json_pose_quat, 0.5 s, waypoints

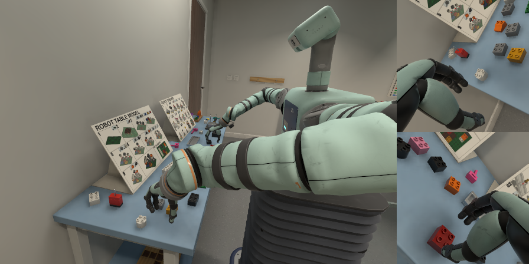R 414 -340 57, 0 0 -100, 99 11 0, 46, tips 13 10 104, 17 68 105, 3 69 105. L 443 371 133, 1 -1 -100, -91 42 -1, 46, tips 13 -10 104, 18 -69 105, 3 -68 105. Base. Camera 291 714 483, 19 -92 -33, -97 -22 5
{"right": {"position": [0.414, -0.340, 0.057], "rotation": [0.001, -0.666, -0.746, 0.000], "gripper": 0.046, "thumb": [0.013, 0.010, 0.104], "index": [0.017, 0.068, 0.105], "middle": [0.003, 0.069, 0.105]}, "left": {"position": [0.443, 0.371, 0.133], "rotation": [0.001, -0.539, 0.842, -0.005], "gripper": 0.046, "thumb": [0.013, -0.010, 0.104], "index": [0.018, -0.069, 0.105], "middle": [0.003, -0.068, 0.105]}, "base": [0.000, 0.000, 0.000]}

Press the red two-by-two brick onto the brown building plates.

{"right": {"position": [0.415, -0.341, 0.020], "rotation": [-0.001, -0.663, -0.748, 0.000]}, "left": {"rotation": [0.001, -0.538, 0.843, -0.005], "thumb": [0.013, -0.009, 0.104], "index": [0.018, -0.068, 0.105], "middle": [0.003, -0.069, 0.105]}}
